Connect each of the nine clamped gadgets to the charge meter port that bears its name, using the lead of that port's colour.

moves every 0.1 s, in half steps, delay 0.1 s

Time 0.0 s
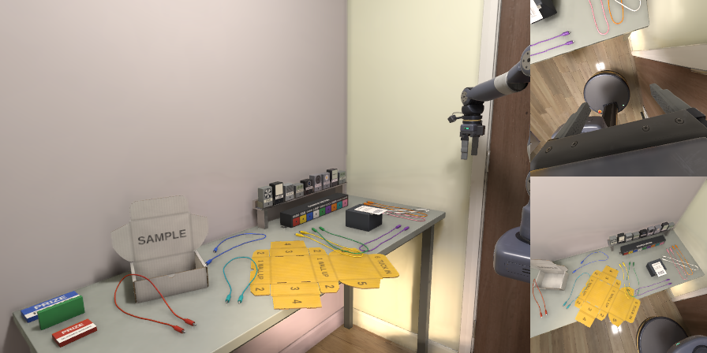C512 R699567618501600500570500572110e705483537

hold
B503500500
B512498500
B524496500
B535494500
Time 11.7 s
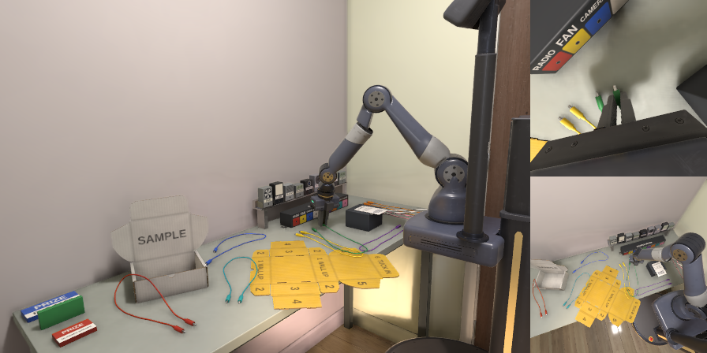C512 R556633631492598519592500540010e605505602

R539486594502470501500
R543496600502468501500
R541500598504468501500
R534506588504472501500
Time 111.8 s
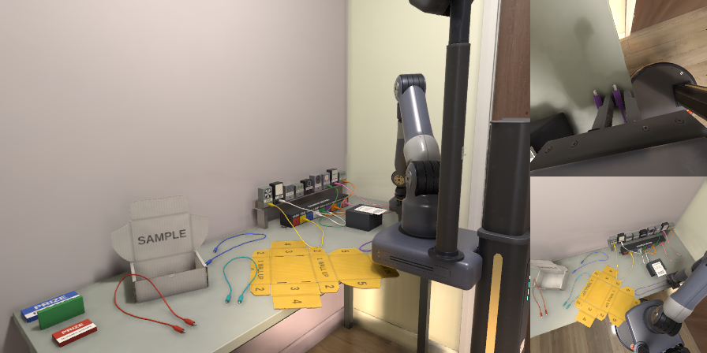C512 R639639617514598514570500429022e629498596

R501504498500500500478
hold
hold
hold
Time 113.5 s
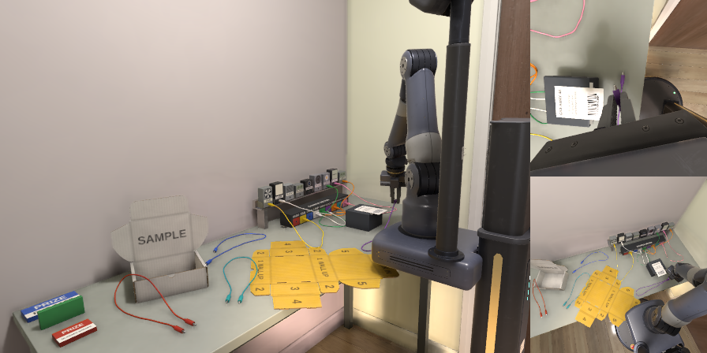C512 R626610620510597523593499463010e622481563

R434484526506464499500
R433488527506462499500
R433490530504462501500
R438494534504464501500
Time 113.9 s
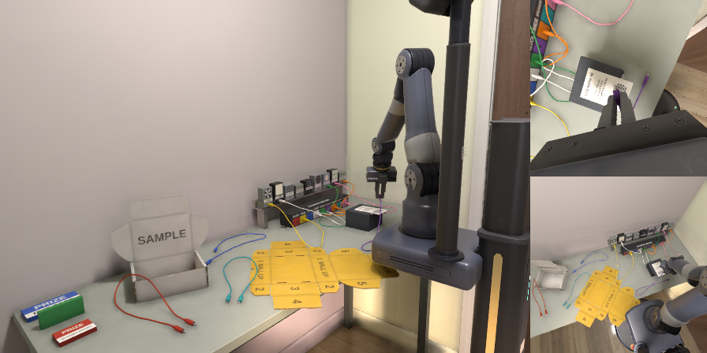C512 R611606625504596529599499490010e619481561

R440496538504464501500
R442498542504464501500
R441498546506464502500
R443500550505464504500
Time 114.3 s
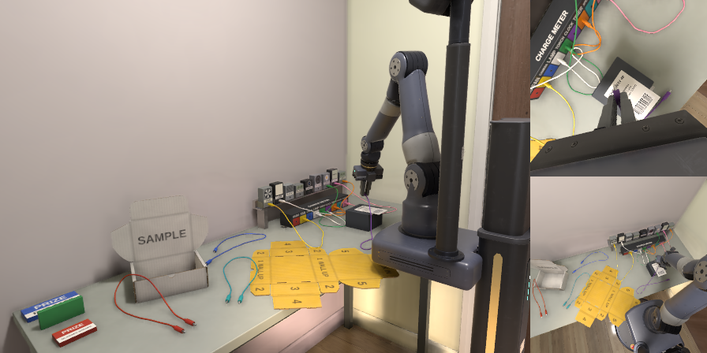C512 R596605635494595531598499521010e614483568

R446502553505462504500
R449506556505462504500
R449508559504464501500
R450508565504464501500
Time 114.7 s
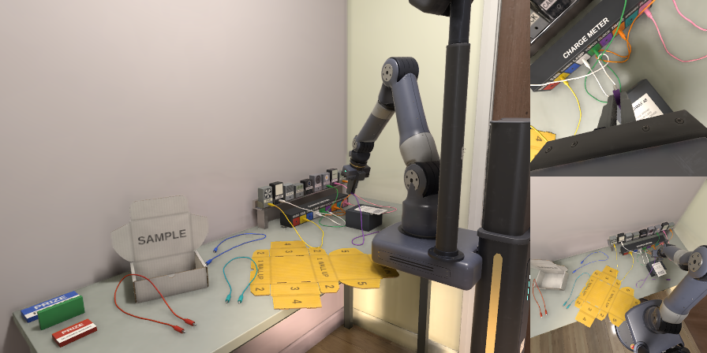C512 R586606645485594531590500544010e612486575

R451510566505464504500
R457510562504468505500
R462508554503476502500
R471506543502484501500
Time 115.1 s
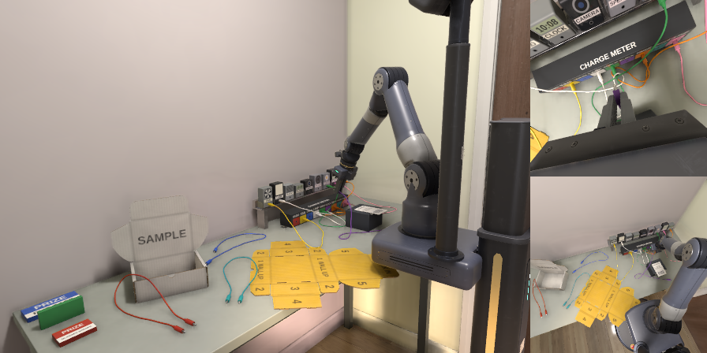C512 R575608659475593529576500565010e608493587

R479504529502492501500
R491500516
hold
hold
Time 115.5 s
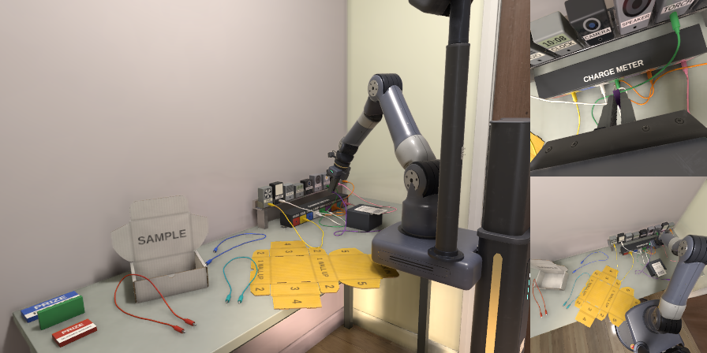C512 R570610667472592527571500571010e606497592

hold
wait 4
R502498497
hold
hold
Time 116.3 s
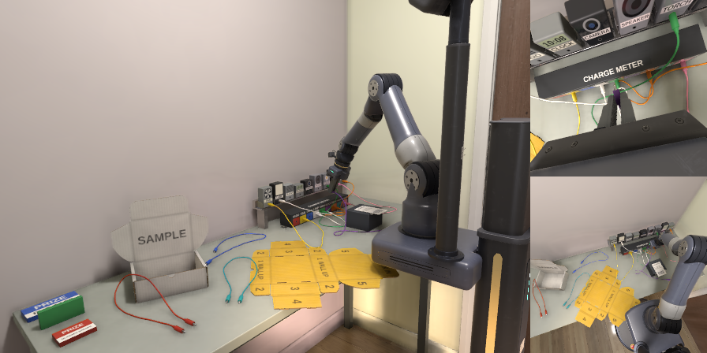C512 R571609666472592528571500571010e606497592

hold
R510514500
R519530501
R530548503497500498500
R538560503493500492500
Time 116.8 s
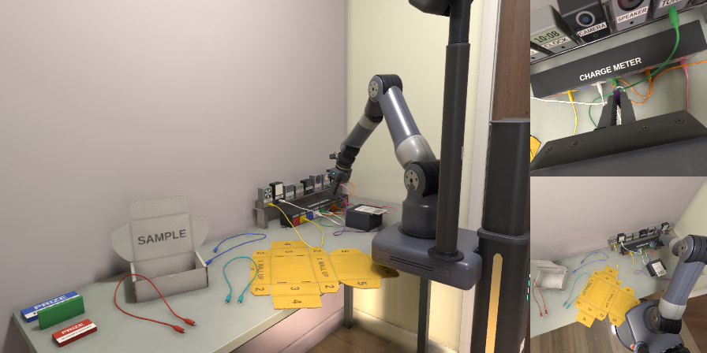C512 R573614667473592527571500571010e607500595

R541572505489500487500
R537576507488500486500
R515564521488500489500
R488546533492500491500
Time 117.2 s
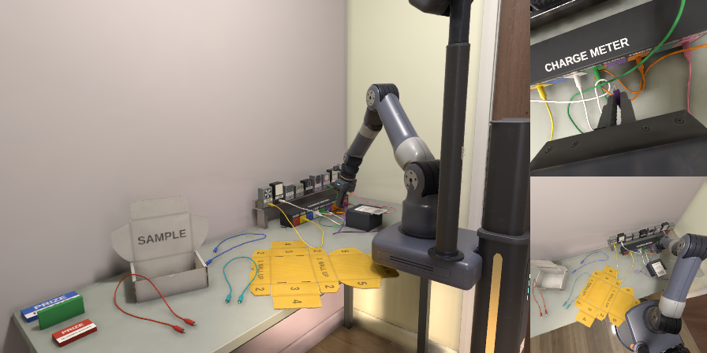C512 R581630668480596519571500571010e606510605

R475528531
R475516524
R486504512
R495500504500500500500
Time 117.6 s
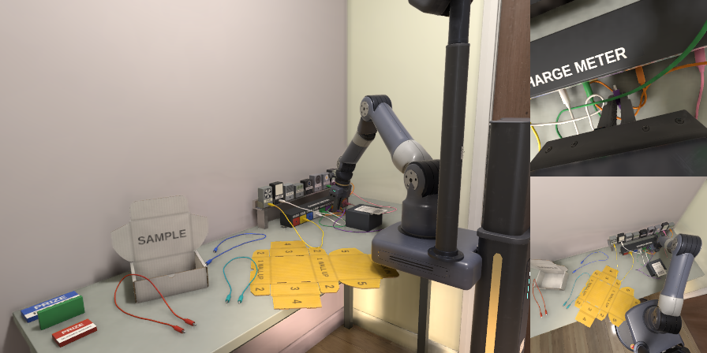C512 R577635674483597516571500571010e603516609

hold
hold
hold
hold
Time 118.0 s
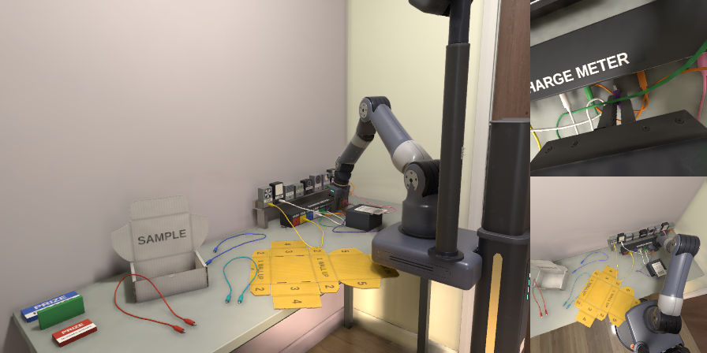C512 R576636675484597516570500571010e602517610

hold
hold
hold
hold
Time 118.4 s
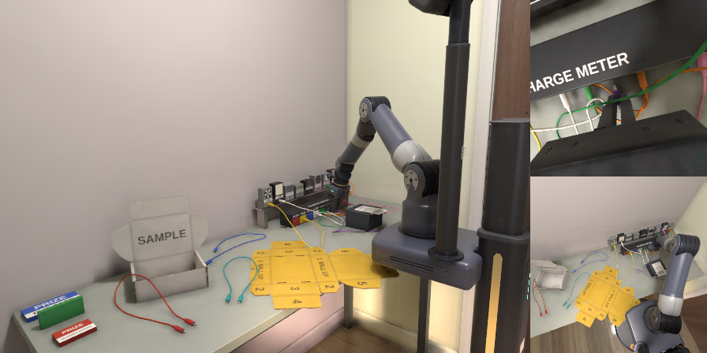C512 R576636675484597516571500571010e602517610

hold
hold
hold
hold
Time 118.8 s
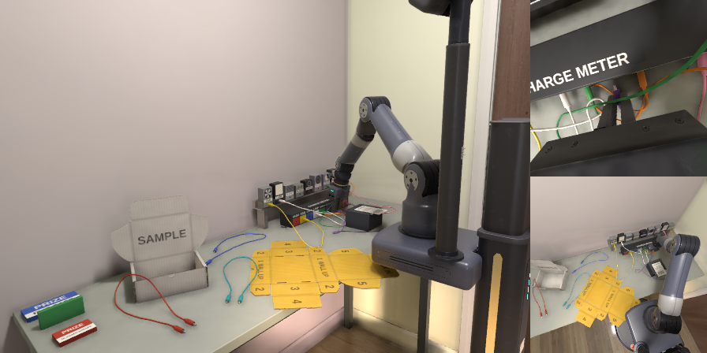C512 R576636675484597516571500571010e602517610

hold
hold
hold
hold
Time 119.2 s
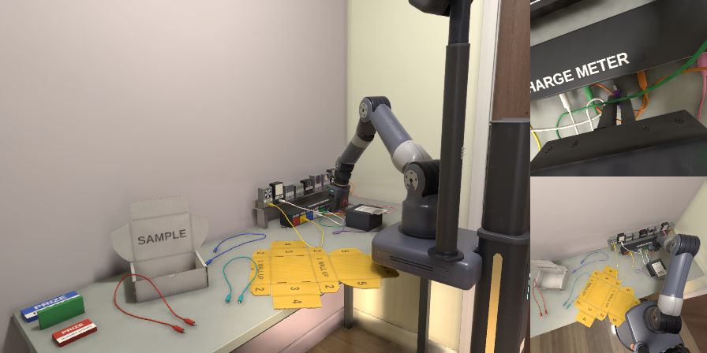C512 R576636675484597516571500571010e602517610

hold
R496498505
R491498508
R491500508
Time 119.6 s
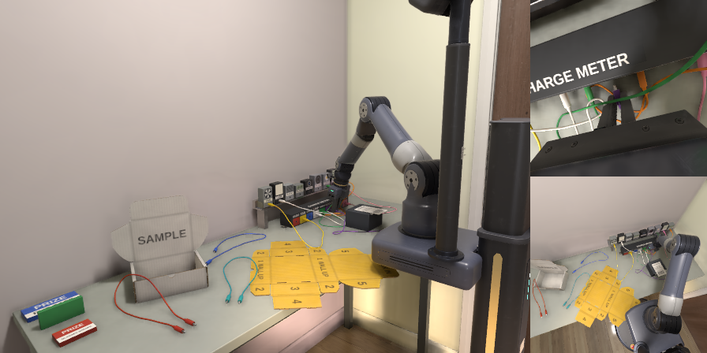C512 R576635675484597516571500571010e602517610

R492500507
R491498508
R490496510
R486496512
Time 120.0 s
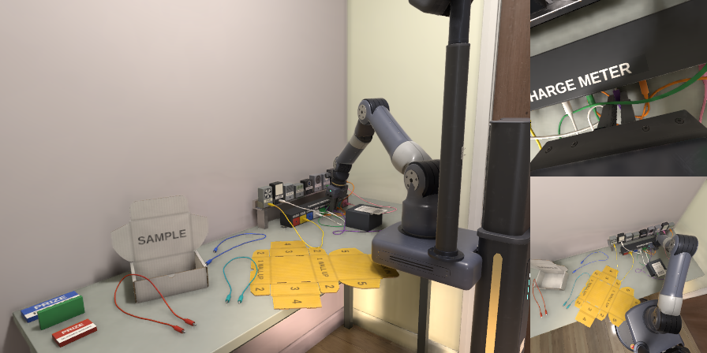C512 R574636677484597516570500571010e601519611

R484498515
R480498520
R480498520
R481498519
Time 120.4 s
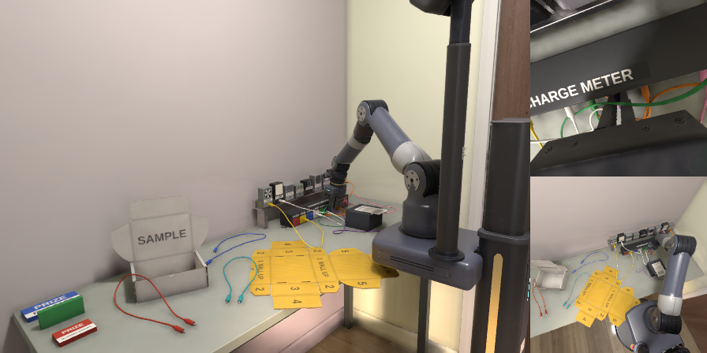C512 R573636678485598515571500571010e600520611

hold
hold
hold
R485500517
R494500508
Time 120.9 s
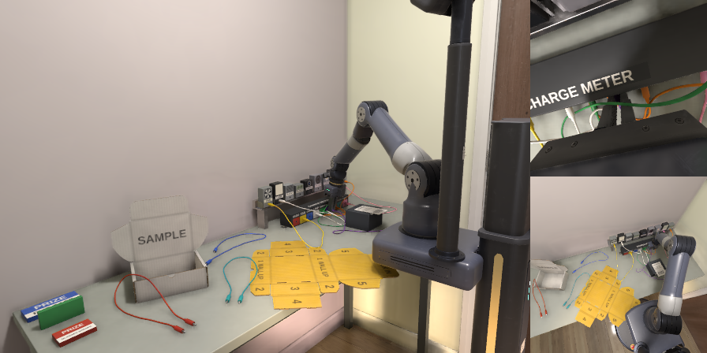C512 R573636678486598514571501571010e600521612

R502500497
R504500495
hold
hold
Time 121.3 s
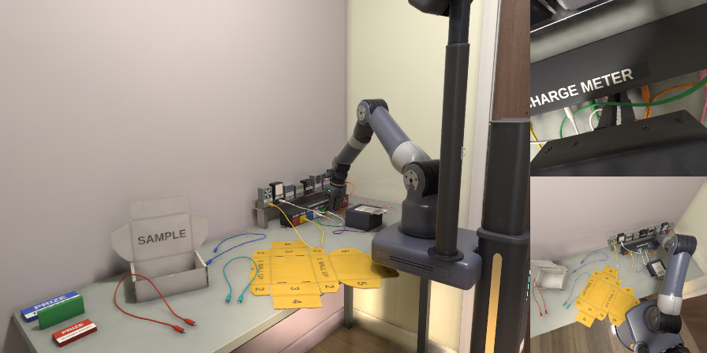C512 R573636678484597517571500571010e600519611

R502498497500500500515
hold
R502498497
hold
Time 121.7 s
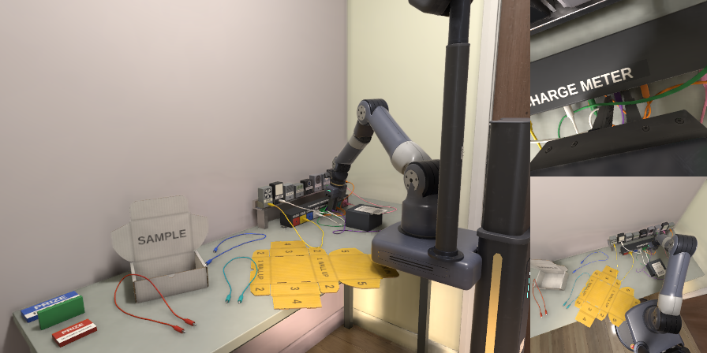C512 R573636678484597517571500571025e601519611

R502488497
R505468494
R509450492500508500500
R513444489500520500500
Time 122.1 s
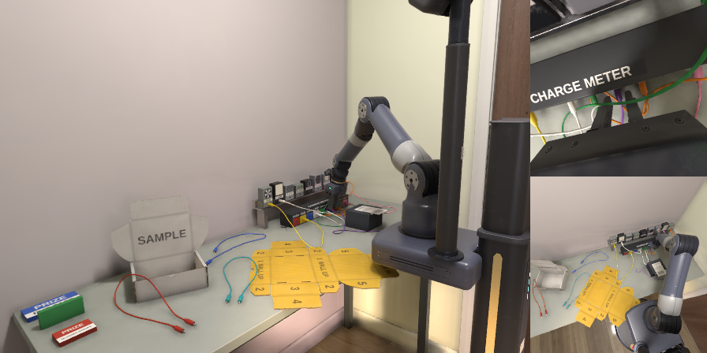C512 R574630677484597517572500569025e602515608

R515444486500530500500
R520446480500534500500
R526452475498536499500
R531464468498538499500
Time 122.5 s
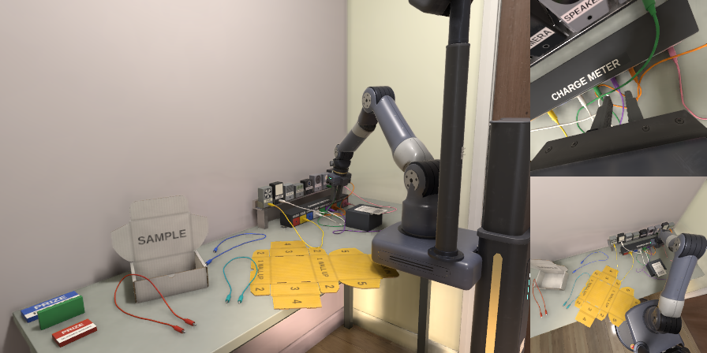C512 R578620674488597520585500552025e603508602

R533476465500538500500
R536484464500536500500
R537492463497536500500
R536496462497538500500
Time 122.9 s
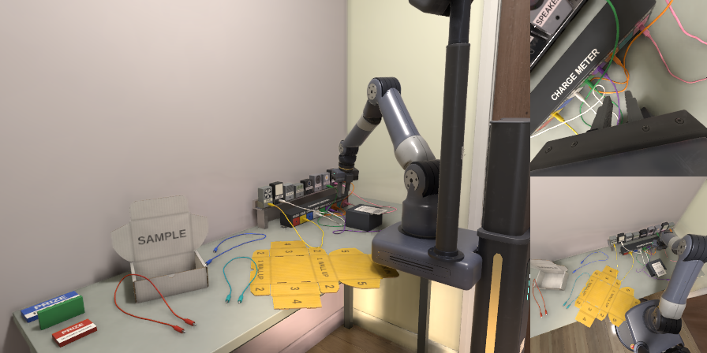C512 R585615667494597522596500527025e606500595

R536498462500538500500
R534498463500538500500
R534498463498538499500
R534498463498536499500
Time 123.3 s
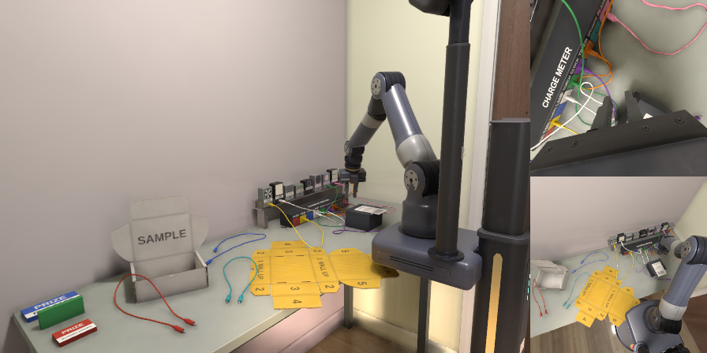C512 R592615659500597522600500498025e608496591

R533498465500536500500
R533498465500536500500
R533498465497538500500
R533498462497538500500
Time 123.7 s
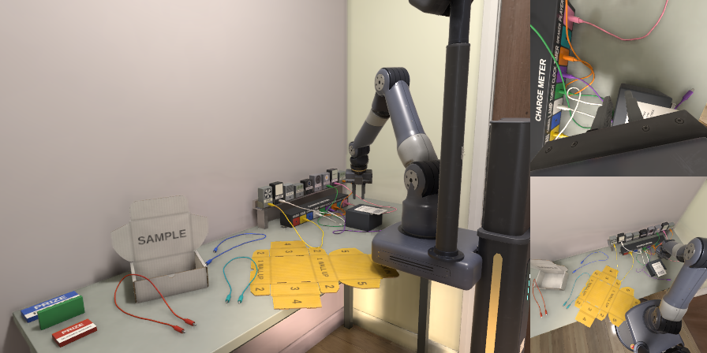C512 R600614650507598520594500467025e611492586

R532498464500536500500
R533498465500536500500
R534498463500538500500
R533498462500538500500
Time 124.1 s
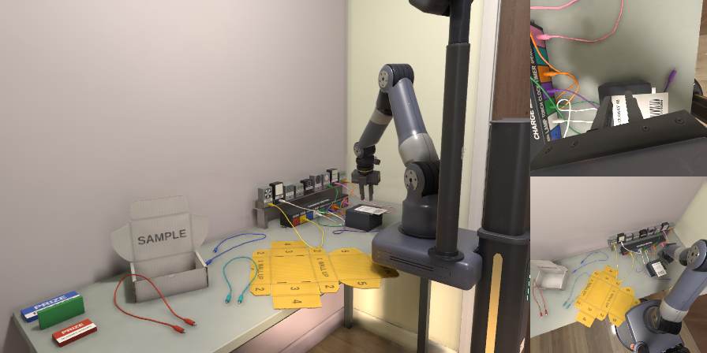C512 R607614643511598518584500445025e612490583

R534498460497536500500
R536498462497536500500
R537498460500538500500
R536498457500538500500
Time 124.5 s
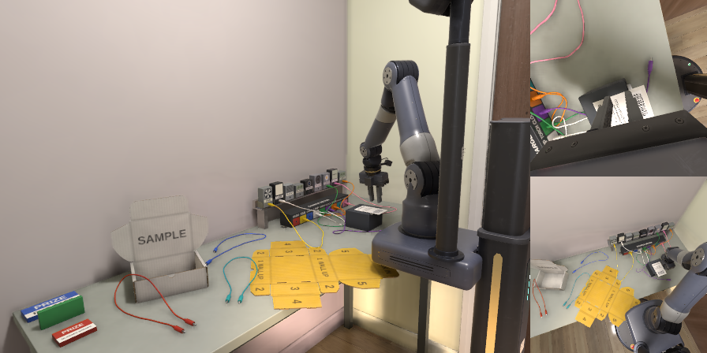C512 R614614635516598513565500424025e615488579

R538498456500538500500
R540498455500536500500
R538498456499534502500
R538498456497532500500
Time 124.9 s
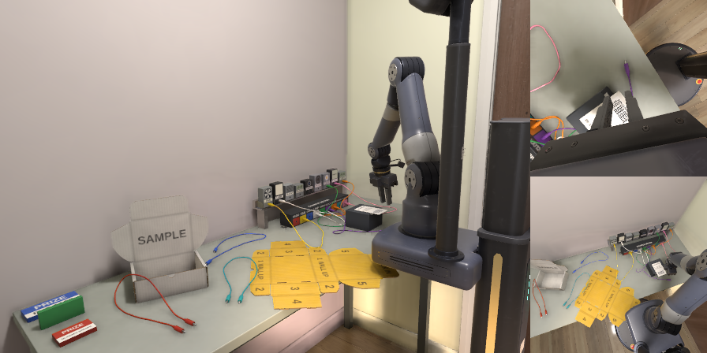C512 R623613624518598508539501408025e619485574

R533498462498524499500
R527498470500516500500
R517498480500508500500
R507500490
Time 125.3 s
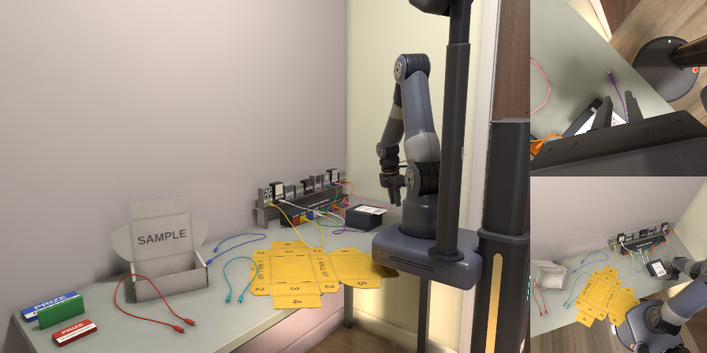C512 R629613617519598505526500403025e621483570

hold
hold
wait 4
R499500502
hold
